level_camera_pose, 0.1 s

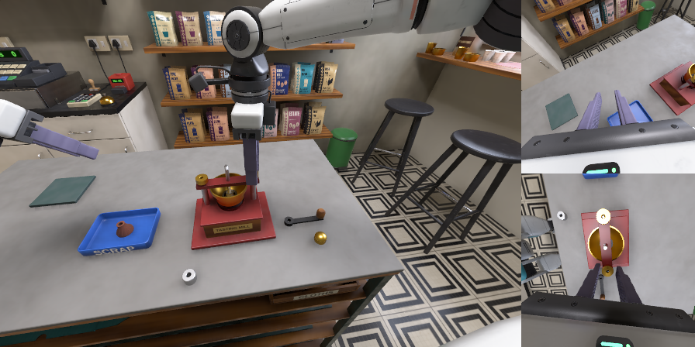R -18 283 356, 0 100 0, 6 0 100, 38. L -384 234 369, 15 79 60, 97 0 -25, 32. Base. Camera 434, 0 63 78, 100 0 0
R496571339500600500506500600038 L404559342515579560597500475032 B500500500

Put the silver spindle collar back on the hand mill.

R494566339500600500482500598038
